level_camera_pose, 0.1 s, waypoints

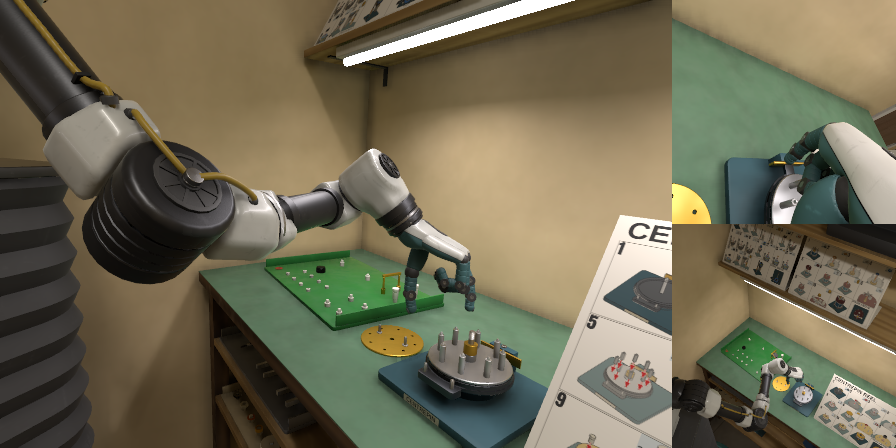R 171 225 551, 7 99 -9, 100 -7 -1, 50, tips 15 2 125, 15 92 125, 6 43 74, -10 40 66, -21 39 60. Base. Camera 323, 1 19 98, 100 -4 0
R543556388507599491600493499050t500500500i500500500m500500500r500500500l500500500 B500500500

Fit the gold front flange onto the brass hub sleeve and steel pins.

R537559393504600494594494468050t500501500i500499501l500499499 B500500499
